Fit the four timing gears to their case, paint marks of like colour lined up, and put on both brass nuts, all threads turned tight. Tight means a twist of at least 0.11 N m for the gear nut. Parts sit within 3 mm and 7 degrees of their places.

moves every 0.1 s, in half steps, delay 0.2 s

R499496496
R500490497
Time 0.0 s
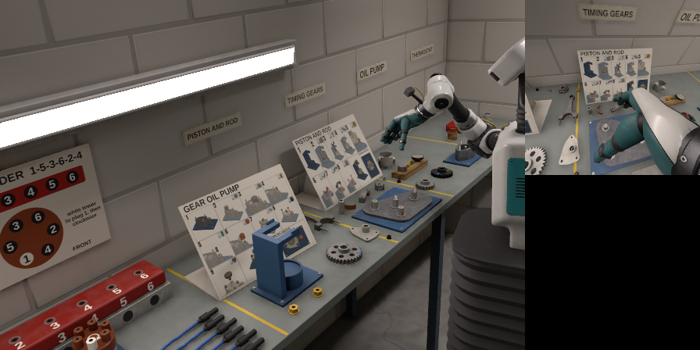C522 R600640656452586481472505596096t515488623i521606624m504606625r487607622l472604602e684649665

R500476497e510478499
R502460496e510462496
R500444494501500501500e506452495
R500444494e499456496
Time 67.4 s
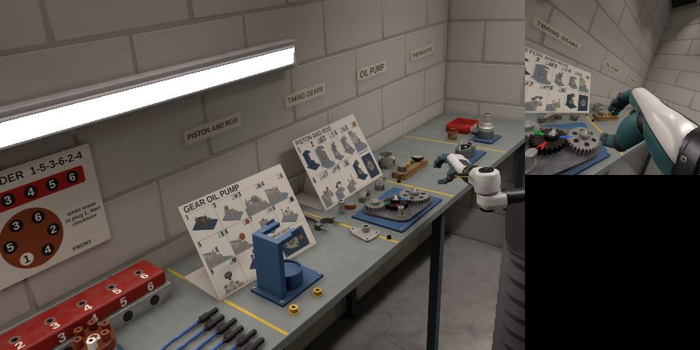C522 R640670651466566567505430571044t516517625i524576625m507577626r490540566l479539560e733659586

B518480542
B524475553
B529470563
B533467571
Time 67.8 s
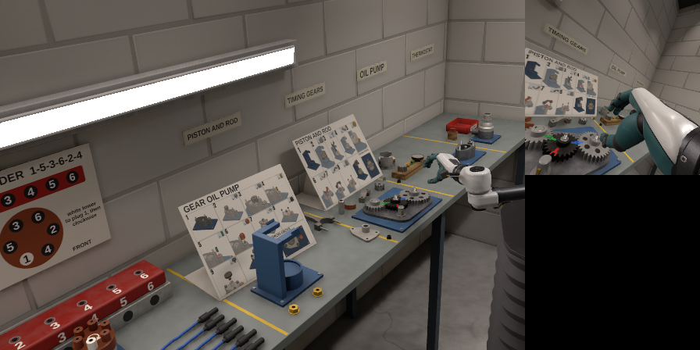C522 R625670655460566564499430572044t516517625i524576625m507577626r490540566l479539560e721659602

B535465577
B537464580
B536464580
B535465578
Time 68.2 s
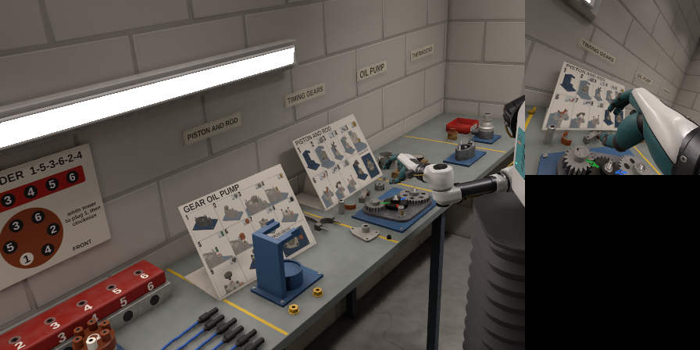C522 R588670661448566554485430570044t516517625i524576625m507577626r490540566l479539560e692660628

B533467573
B530470566
R499498496 B525475555
B520480544
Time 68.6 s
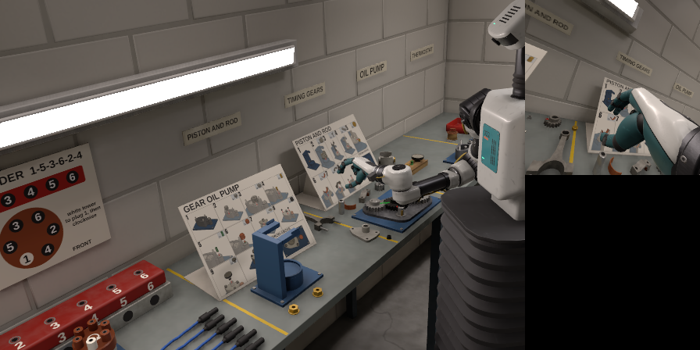C522 R550670657438566542470430565044t516517625i524576625m507577626r490540566l479539560e659660647

B514485532
B508492518
hold
hold
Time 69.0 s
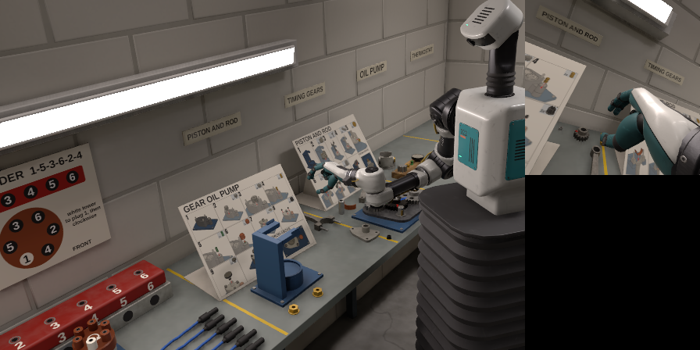C522 R529671651433566534462430561044t516517625i524576625m507577626r490540566l479539560e643660653

hold
hold
hold
hold
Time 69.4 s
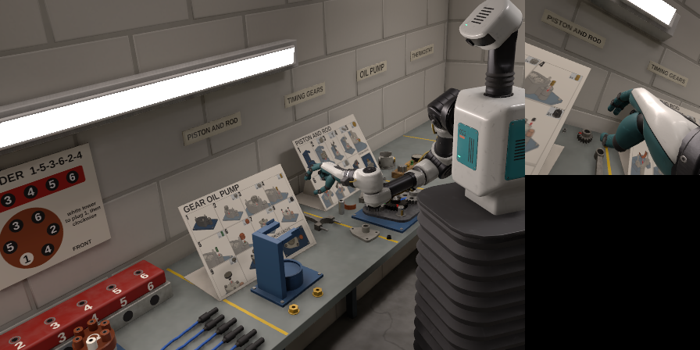C522 R529670650433566534462430561044t516517625i524576625m507577626r490540566l479539560e643659653

hold
hold
hold
R492508514508500490500
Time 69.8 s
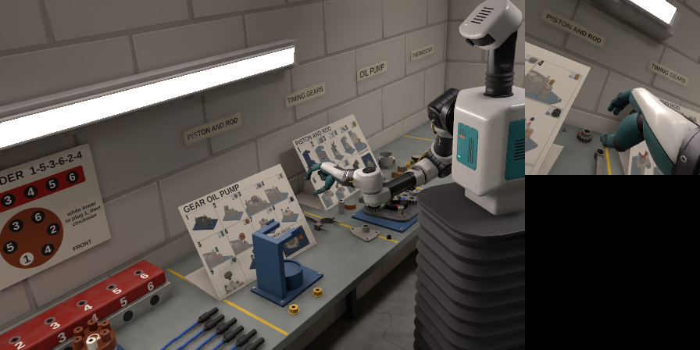C522 R529670651433566534462430561044t516517625i524576625m507577626r490540566l479539560e643659654

R484520534516498478500
R476530552524496466500
R472536558528496460500
R470538562528496456500
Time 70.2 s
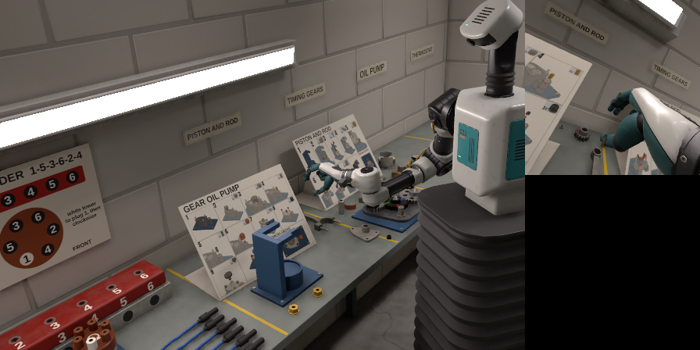C522 R527674658442571540452431554044t516517625i524576625m507577626r490540566l479539560e639655659

R470538560528496456500
R466536556524492454500
R462534548518486454500
R456526538510478456500
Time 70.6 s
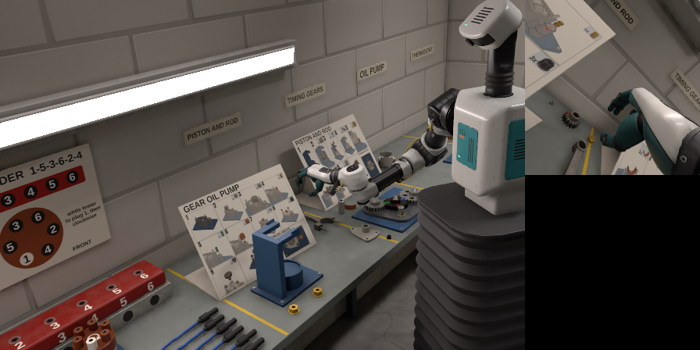C522 R522682669461577551432438541044t516517625i524576625m507577626r490540566l479539560e632652663

R454522528502474456500
R450516516494468460500
R450510504488464464500
R450506496484462468500
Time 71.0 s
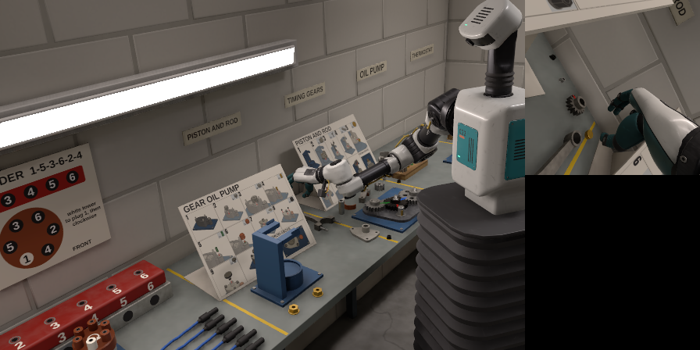C522 R514689677479584551411462525044t516517625i524576625m507577626r490540566l479539560e623647666

R452504492480462472500
R452504492478460476500
R454502492478462478500
R458502492480466482500
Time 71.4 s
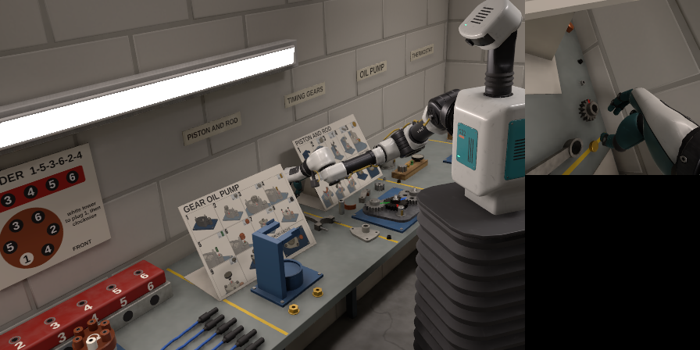C522 R504691677486593535401484503044t516517625i524576625m507577626r490540566l479539560e613643668

R470502490484472488500
R484498492490482494500
hold
R502496498
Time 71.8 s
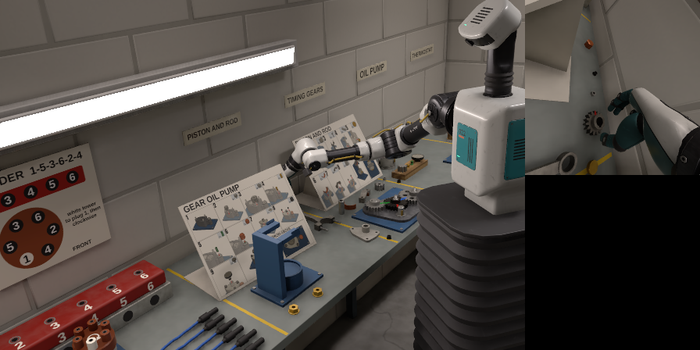C522 R496692675491598520402495482044t516517625i524576625m507577626r490540566l479539560e604644665

hold
hold
hold
hold
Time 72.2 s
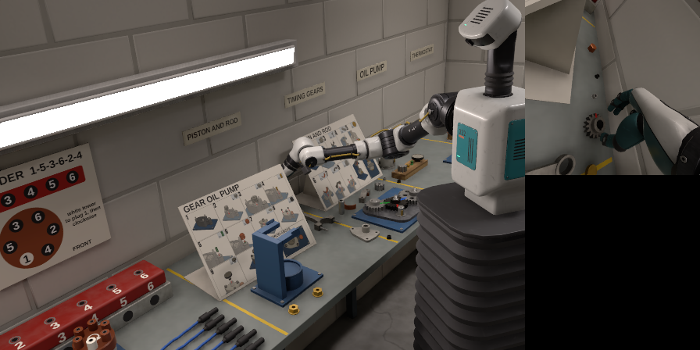C522 R495692675491598519402495481044t516517625i524576625m507577626r490540566l479539560e603644665

hold
R500498496
hold
R500498498
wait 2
R498516506
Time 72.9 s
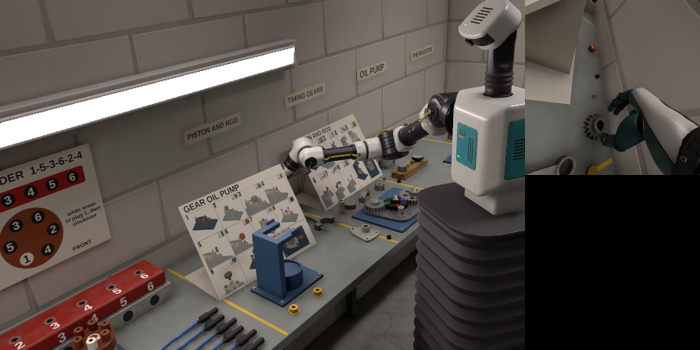C522 R495692675491598519402495481044t516517625i524576625m507577626r490540566l479539560e603645664

R494536514
R492546514
R494542508
R496536504
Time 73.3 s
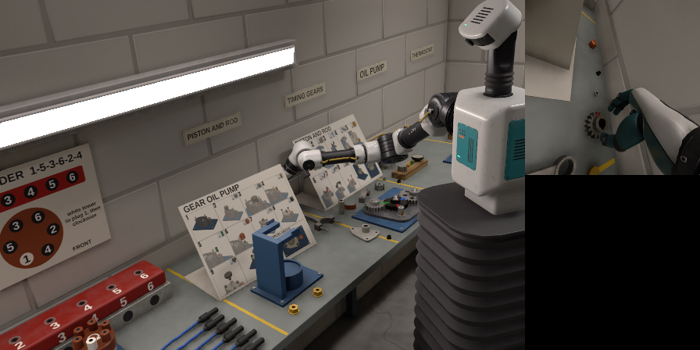C522 R494699677491598519402495481044t516517625i524576625m507577626r490540566l479539560e601648660

R500530502
R502516498
hold
R502496498
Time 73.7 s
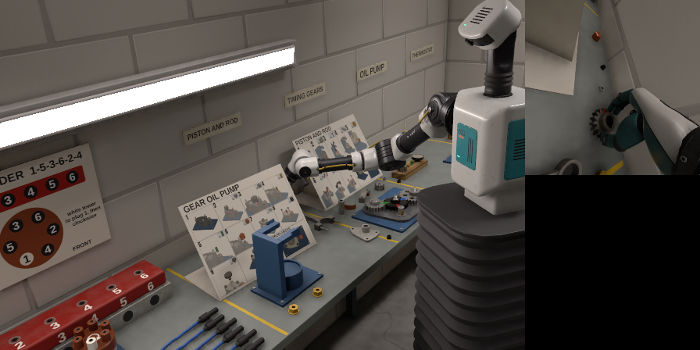C522 R493706678491598519402495481044t516517625i524576625m507577626r490540566l479539560e599652657

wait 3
R502498498
R502500498t499505500i500495500m500494500
hold
Rt500505500i500495500m500494500
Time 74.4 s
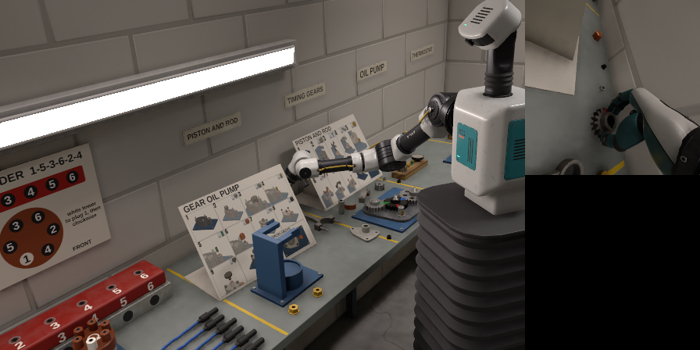C522 R493706678491598519402495481042t515518625i524575625m507575626r490540566l479539560e599652656

Rt500505500i500495500m500499500
Ri499500500
Rt500506500i500501500m500500499
Rt500506500
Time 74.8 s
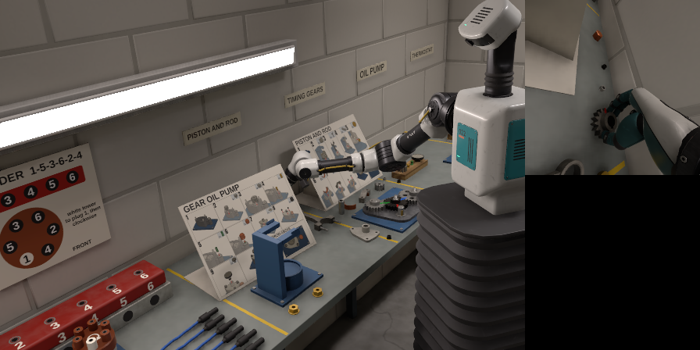C522 R493706678491598519402495481034t515523625i524572626m507572626r490540566l479539560e599652656

Rt500507500
Rt500508499
Rt501508498i499495499m500495499r500500499l500500499
Rt503519494i499489498m499489497r500500497l500500498
Rt504529489i498484496m499484494l501500497
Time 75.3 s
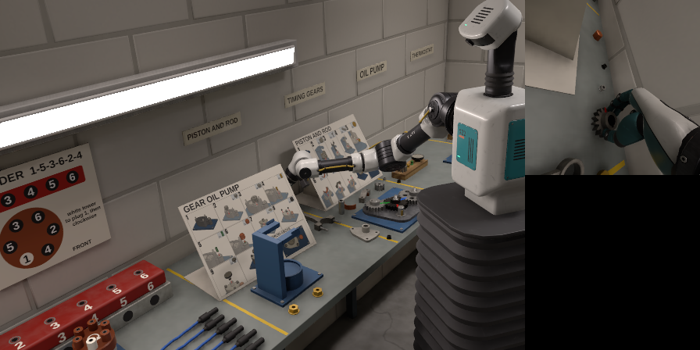C522 R494706678491598519402495481032t514526625i524573626m507573626r490540566l479539560e599652656

Rt505531488i498483496m499483494r500500497
Rr500500497l501501497
Rr500500497
Rr500500497l500500498
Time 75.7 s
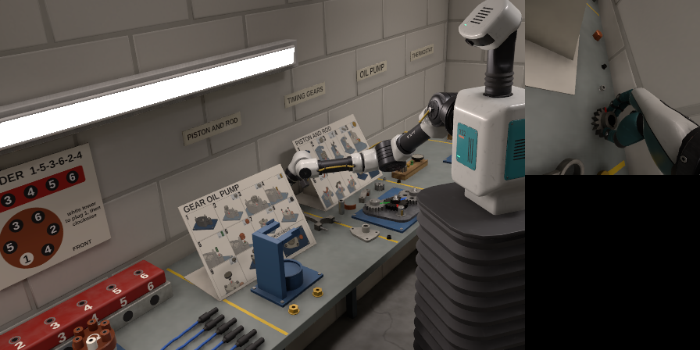C522 R493706678491598519402495481029t515528624i524572625m506572625r491540562l479539556e599652656

Ri498483495r500500497l500500498
R502496498
R502486498r499501498l500501498
R506474496
R508454492500504502500
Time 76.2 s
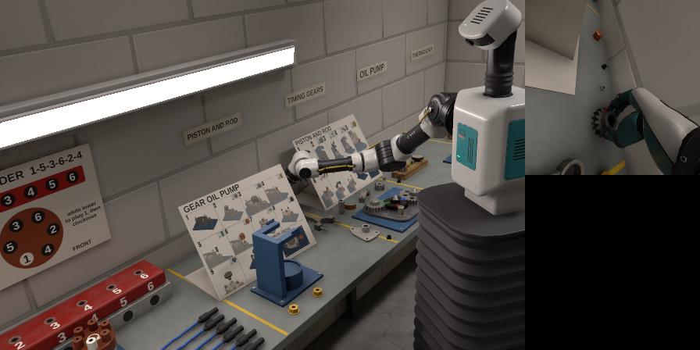C522 R494705678491598519402495481029t516528624i525572625m505571625r490540558l479540553e599652657

R514442488500508502500t502530488r500501499l500501499
R526438486500520500500
R538446484498534498500
R544452480498546500500r500501499l500501499
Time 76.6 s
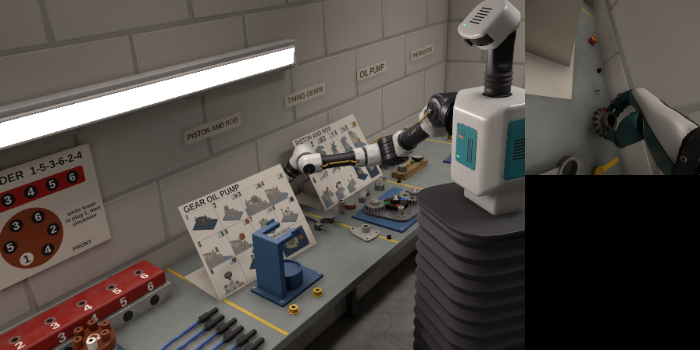C522 R497695676493598520401495491029t515527624i525571625m505571625r490541557l478541552e604647663

R546454478498552500500
R548456480500552500500
R548456480500554500500i497483496r499502499
R548458482500554500500
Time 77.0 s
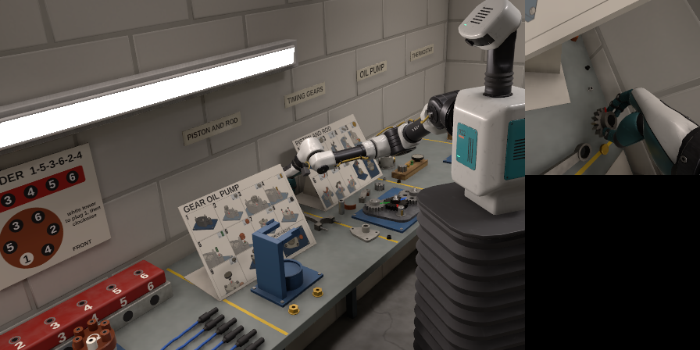C522 R507687672500598521404495526029t515527624i525571625m505571625r490542556l478542551e611641668

R548458482500554498500
R548458482502554498500
R546458482502552498500
R542462484500548498500
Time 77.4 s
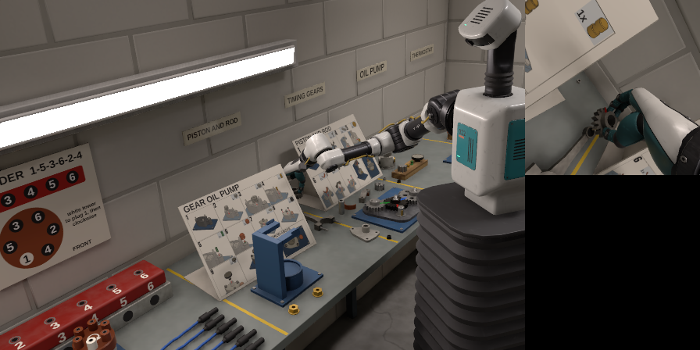C522 R516680669507598520417494556029t515527624i524572625m505571625r489543556l478542551e611642668

R538466486500542498500
R530474488500534498500
R522480490500526498500
R512486494500514498500
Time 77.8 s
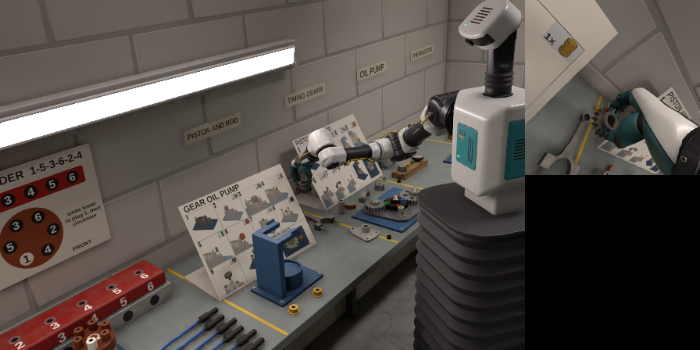C522 R524674667512598517437494578029t515527624i524572625m505571625r489543556l478542551e608648663

hold
hold
hold
hold
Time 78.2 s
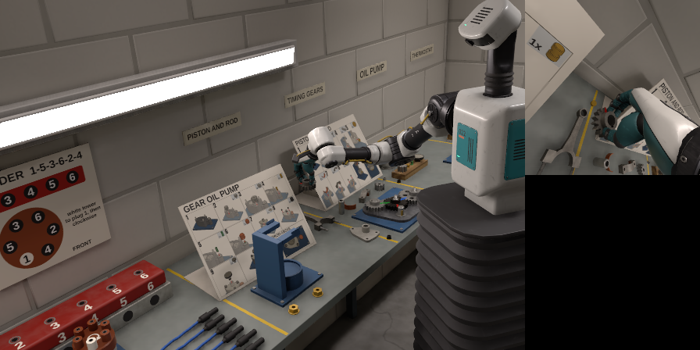C522 R525673666514598516442495581029t515527624i524572625m505571625r489543556l478542551e607650662

Rt501530488m501485494
hold
R498496496
hold
hold
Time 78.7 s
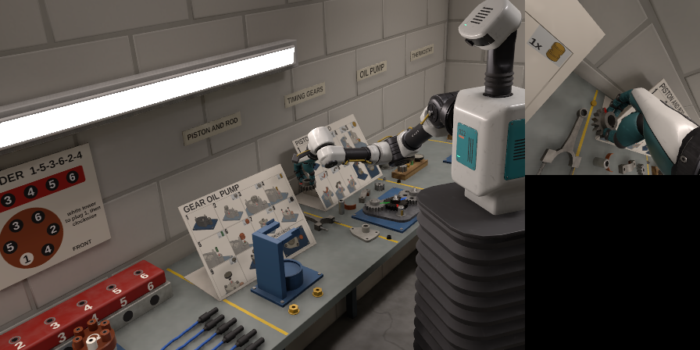C522 R525673666514598516442495581029t513527624i524571625m507571625r489543556l478542551e607650661

Rt505531489
hold
B500502498
B500510491
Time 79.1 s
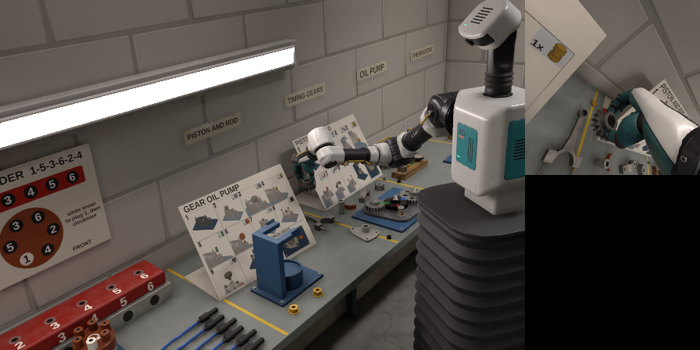C522 R525673666514598516442495581029t514527624i524571625m507571625r489543556l478542551e607650661

B500520481
B501532470
R504490488 B502542461
B503551453
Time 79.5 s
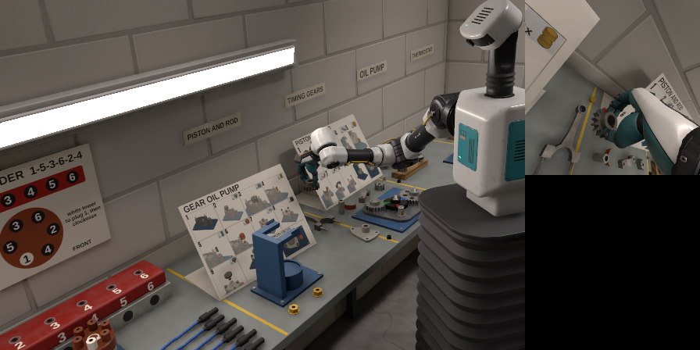C522 R532673665515598515446495584029t514527624i524571625m507571625r489543556l478542551e613651655

B503558446
B504563441
B504568436
B505571433
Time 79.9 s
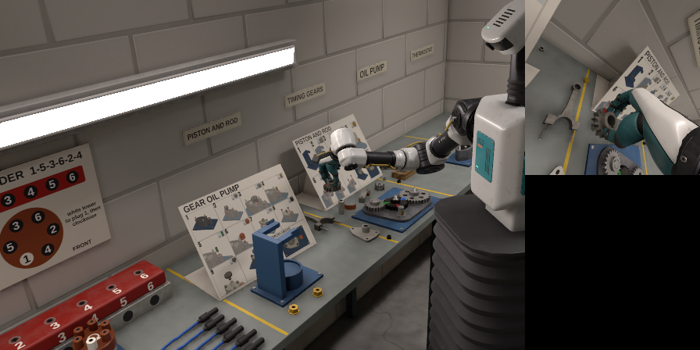C522 R553673656517598513459495591029t514527624i524571625m507571625r489543556l478542551e631650635

B505571433
B505569435
B504565439
B504561443
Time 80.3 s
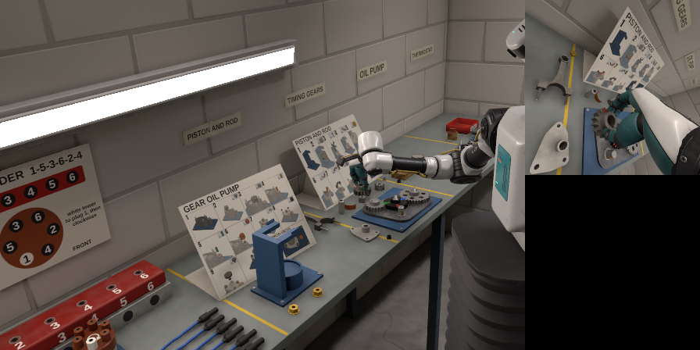C522 R577673642519598510477495597029t514527624i524571625m507571625r489543556l478542551e650650607

Rt505531488m499485495 B503554449
B502546456
B501537465
B501527475
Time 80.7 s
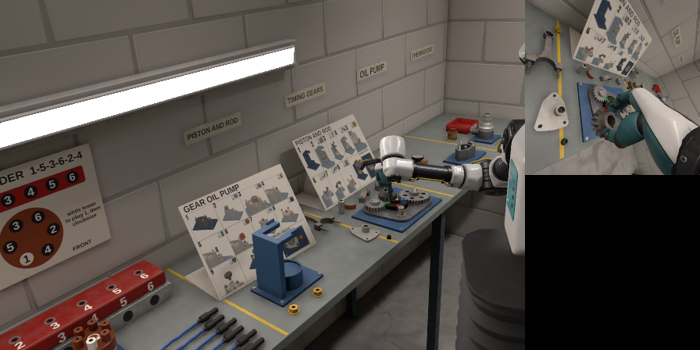C522 R593673628520598507492495600029t515527624i524571625m506571625r489543556l478542551e661650582

B500516485
hold
hold
hold
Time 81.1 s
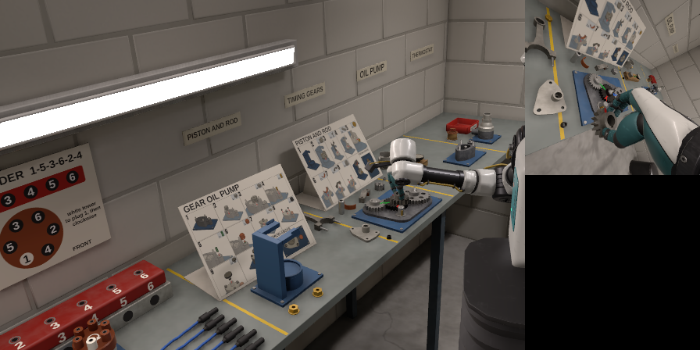C522 R598673623521598506497495600029t515527624i524571625m506571625r489543556l478542551e664649574

hold
hold
hold
hold
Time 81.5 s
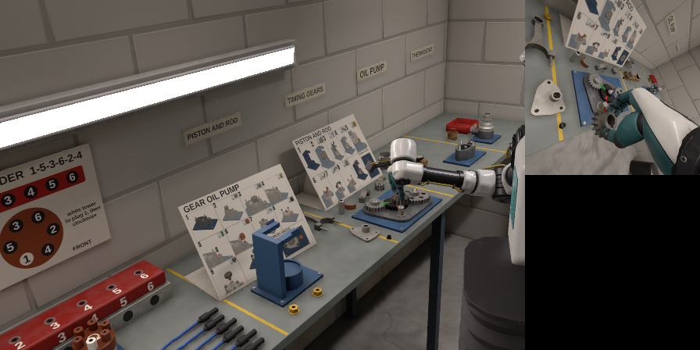C522 R598673623521598505497495600029t515527624i524571625m506571625r489543556l478542551e663650574

hold
hold
R505494518500510500500
R512494540501520502500
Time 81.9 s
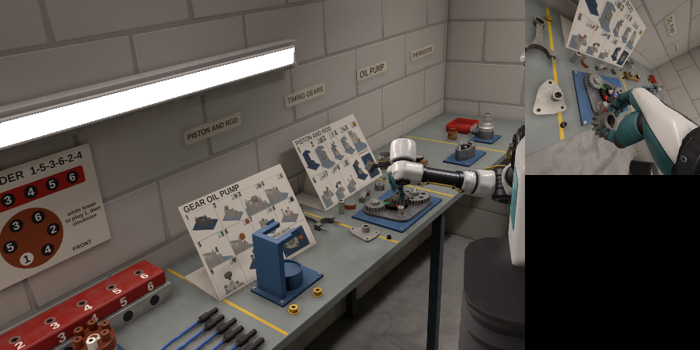C522 R598673623521598506497495600029t515527624i524571625m506571625r489543556l478542551e663650573

R520494566501532502500
R524494583501540502500
R526494593501546502500
R528494597502548499500
